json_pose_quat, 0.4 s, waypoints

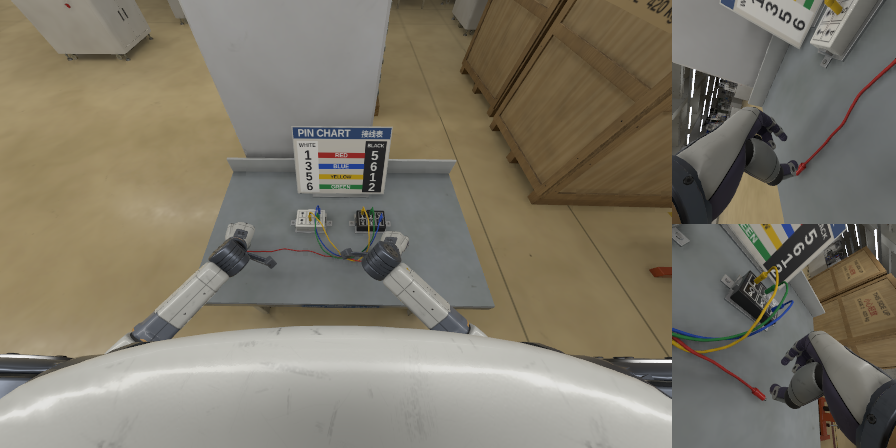R 427 -184 76, -2 -34 -94, 97 -25 7, 21, tips 15 22 124, 15 72 125, 7 44 74, -10 40 66, -21 39 59. L 473 315 66, 16 41 -90, -98 13 -11, 22, tips 15 -21 124, 16 -72 125, 6 -44 74, -10 -40 66, -21 -39 60. Base. Head 0 58. Camera 119 0 750, 53 0 -85, 0 -100 0
{"right": {"position": [0.427, -0.184, 0.076], "rotation": [0.130, 0.783, 0.598, -0.112], "gripper": 0.021, "thumb": [0.015, 0.022, 0.124], "index": [0.015, 0.072, 0.125], "middle": [0.007, 0.044, 0.074], "ring": [-0.010, 0.040, 0.066], "little": [-0.021, 0.039, 0.059]}, "left": {"position": [0.473, 0.315, 0.066], "rotation": [0.199, -0.651, 0.726, 0.101], "gripper": 0.022, "thumb": [0.015, -0.021, 0.124], "index": [0.016, -0.072, 0.125], "middle": [0.006, -0.044, 0.074], "ring": [-0.010, -0.040, 0.066], "little": [-0.021, -0.039, 0.060]}, "base": [0.000, 0.000, 0.000], "head": [0.001, 1.011]}

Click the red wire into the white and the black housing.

{"right": {"position": [0.403, -0.179, 0.046], "rotation": [0.194, 0.775, 0.575, -0.177]}, "left": {"position": [0.460, 0.333, 0.035], "rotation": [0.293, -0.597, 0.726, 0.175], "gripper": 0.021, "index": [0.015, -0.072, 0.125], "ring": [-0.010, -0.040, 0.065]}, "head": [-0.002, 1.010]}
